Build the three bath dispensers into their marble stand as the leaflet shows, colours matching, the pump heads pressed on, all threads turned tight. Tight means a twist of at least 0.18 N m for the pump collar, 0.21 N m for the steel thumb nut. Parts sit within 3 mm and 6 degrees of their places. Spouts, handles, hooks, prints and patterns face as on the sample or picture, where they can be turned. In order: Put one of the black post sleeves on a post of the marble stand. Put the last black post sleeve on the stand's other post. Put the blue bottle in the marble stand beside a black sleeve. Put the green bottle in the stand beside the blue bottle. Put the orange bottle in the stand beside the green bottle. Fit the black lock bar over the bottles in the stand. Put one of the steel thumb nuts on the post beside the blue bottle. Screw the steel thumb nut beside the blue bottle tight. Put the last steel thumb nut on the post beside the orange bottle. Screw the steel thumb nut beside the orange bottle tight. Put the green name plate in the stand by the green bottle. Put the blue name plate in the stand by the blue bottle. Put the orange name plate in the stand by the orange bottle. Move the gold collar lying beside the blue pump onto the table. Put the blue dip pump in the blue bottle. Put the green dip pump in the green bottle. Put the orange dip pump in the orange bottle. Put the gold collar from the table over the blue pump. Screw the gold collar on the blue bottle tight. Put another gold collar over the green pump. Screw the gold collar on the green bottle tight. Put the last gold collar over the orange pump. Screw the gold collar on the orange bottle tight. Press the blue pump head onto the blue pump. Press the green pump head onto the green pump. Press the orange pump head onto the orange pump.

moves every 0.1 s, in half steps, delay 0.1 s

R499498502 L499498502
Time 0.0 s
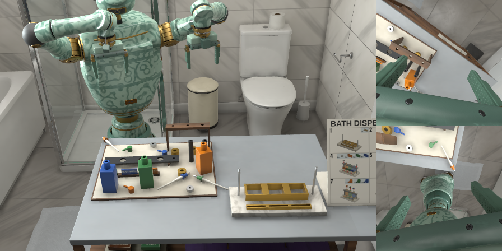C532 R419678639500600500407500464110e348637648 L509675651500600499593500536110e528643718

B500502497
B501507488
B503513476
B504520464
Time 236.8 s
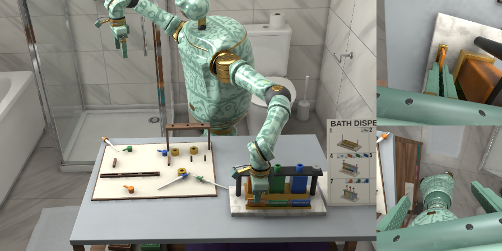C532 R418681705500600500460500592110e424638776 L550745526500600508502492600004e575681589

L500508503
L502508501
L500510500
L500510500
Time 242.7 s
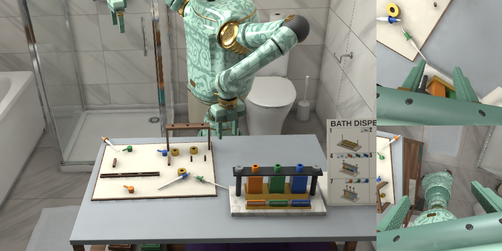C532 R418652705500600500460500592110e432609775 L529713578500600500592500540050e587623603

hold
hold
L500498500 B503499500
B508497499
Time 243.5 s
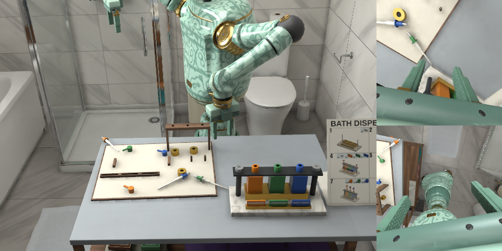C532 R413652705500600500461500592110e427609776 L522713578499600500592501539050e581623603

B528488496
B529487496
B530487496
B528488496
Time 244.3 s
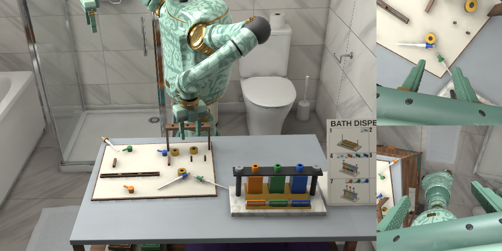C532 R388652708500600500463500593110e403609778 L495713578499600500593501537050e554623602

B508497499
hold
L503500500500500500500
hold
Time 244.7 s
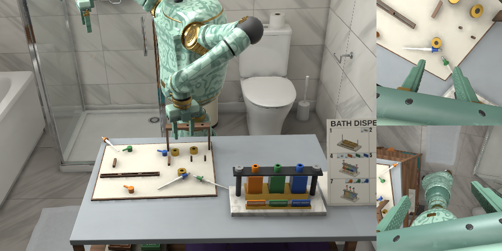C532 R383652709500600500463500593110e399609779 L489712578500600500593501537050e549623602

hold
L499498502
hold
hold
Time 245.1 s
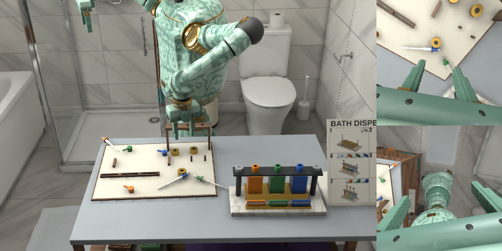C532 R383652709500600500463500593110e399609779 L489713578500600500593500537050e549623602

L499510502
L494526501
L493554500
L493578500
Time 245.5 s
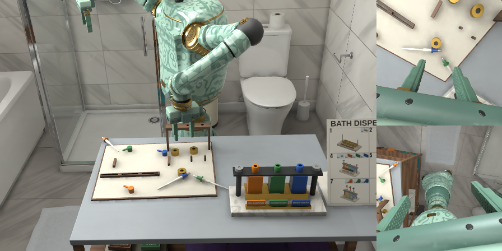C532 R383652709500600500463500593110e399609779 L489715579500600500593500537050e548624600

L493596500
L490598500
L492588501
L493570503500502500500
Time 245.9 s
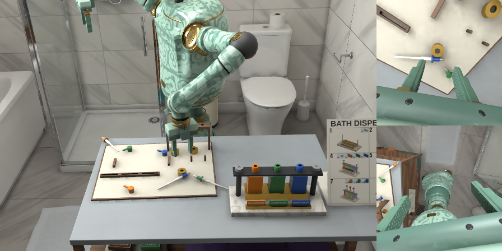C532 R383652709500600500463500593110e399609779 L487734578500600500593500537050e543634593

L496546502
L497528500
hold
L500502500
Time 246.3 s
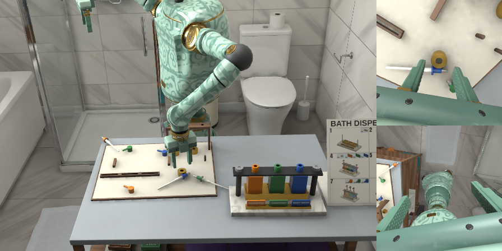C532 R383652709500600500463500593110e399609779 L486745579500600500593500536050e539642590

hold
hold
L500510503
L500524503
L502536501498498499500
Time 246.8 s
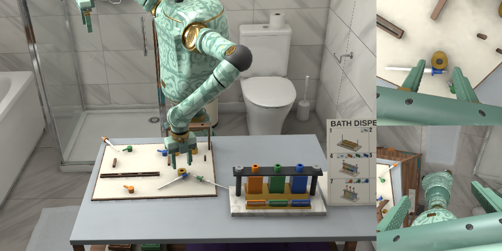C532 R383652709500600500463500593110e399609779 L486747579500600500593500536050e539643590

L500540500
L500532500
L499520502
L502510501
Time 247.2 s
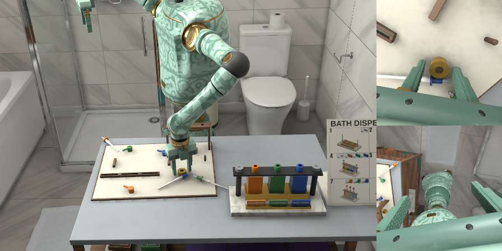C532 R383652709500600500463500593110e399609779 L486754579500600500593500537050e536648588

hold
hold
L500498500500500500478
hold
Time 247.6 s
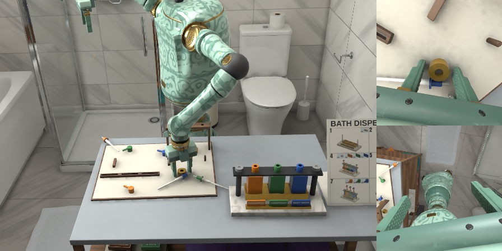C532 R383652709500600500463500593110e399609779 L486756579500600500593500537050e536649588

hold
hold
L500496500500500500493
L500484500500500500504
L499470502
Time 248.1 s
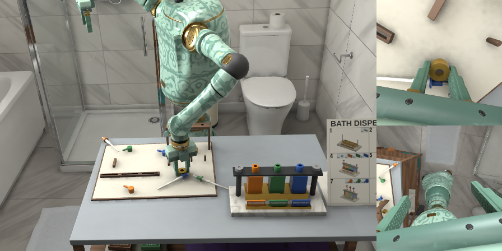C532 R383652709500600500463500593110e399609779 L486755579500600500593500537033e536649588

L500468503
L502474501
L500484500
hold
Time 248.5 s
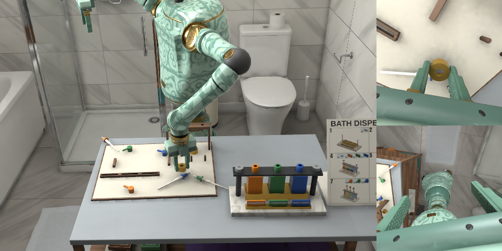C532 R383652709500600500463500593110e399609779 L486749579500600499593500537034e537645589

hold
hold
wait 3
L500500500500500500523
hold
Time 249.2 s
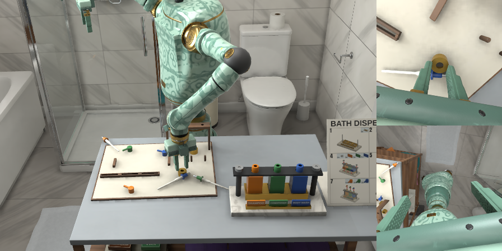C532 R383652709500600500463500593110e399609779 L486749579500600500593500537027e538644589

hold
hold
hold
L502508501
L502522501
